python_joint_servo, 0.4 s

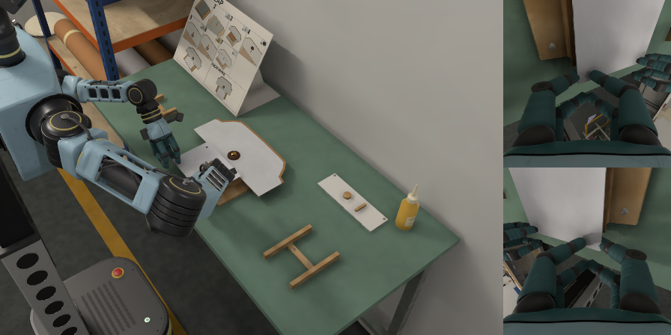R joints 83 74 -123 114 -70 35 -71, 357 -206 888, 1 57 -82, -2 -82 -57, 11, tips 19 -9 129, 19 19 132, -19 6 128, -19 -6 128. L joints 18 19 -51 106 47 -74 143, 358 -58 888, -1 -57 -82, 0 -82 57, 9, tips 19 11 130, 19 -14 131, -19 -6 128, -19 6 128. Torso joints 790. Base. Camera -72 -1073 2004, 40 56 -73, 81 -59 0
right.servo_j([1.456, 1.286, -2.150, 1.991, -1.219, 0.613, -1.242])
right.gripper.move(0.011)
right.move_thumb(0.019, -0.009, 0.129)
right.move_index(0.019, 0.019, 0.132)
right.move_middle(-0.019, 0.006, 0.128)
right.move_ring(-0.019, -0.006, 0.128)
left.servo_j([0.316, 0.339, -0.882, 1.857, 0.828, -1.287, 2.495])
left.gripper.move(0.009)
left.move_thumb(0.019, 0.011, 0.130)
left.move_index(0.019, -0.014, 0.131)
left.move_middle(-0.019, -0.006, 0.128)
left.move_ring(-0.019, 0.006, 0.128)
torso.move(0.790)
base.move(0.000, 0.000, 0.000)

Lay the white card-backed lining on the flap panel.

right.servo_j([1.400, 1.260, -2.117, 1.966, -1.247, 0.602, -1.230])
right.gripper.move(0.000)
right.move_thumb(0.019, -0.005, 0.128)
right.move_index(0.019, -0.002, 0.123)
right.move_middle(-0.019, -0.001, 0.124)
right.move_ring(-0.019, 0.002, 0.124)
left.servo_j([0.311, 0.332, -0.892, 1.821, 0.823, -1.267, 2.473])
left.gripper.move(0.000)
left.move_thumb(0.019, 0.007, 0.129)
left.move_index(0.019, 0.006, 0.121)
left.move_middle(-0.019, 0.001, 0.124)
left.move_ring(-0.019, -0.001, 0.125)
